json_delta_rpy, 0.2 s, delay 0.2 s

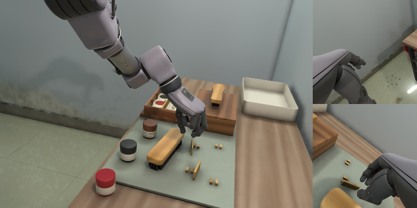R 153 -527 87, 1 -2 -100, 3 -100 2, 17, tips 15 31 125, 22 63 126, 5 63 125, -11 40 66, -27 38 59. L 623 -12 218, 0 0 -100, -100 0 0, 96, tips 15 12 123, 26 -105 124, 5 -106 125, -16 -106 122, -40 -102 103. Base. Camera -520 -649 479, 86 29 -42, 35 -93 7

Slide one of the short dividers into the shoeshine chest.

{"right": {"position": {"x": -27.7, "y": -15.7, "z": -8.1}, "rotation": {"roll": 0.1, "pitch": -0.2, "yaw": -0.8}}}
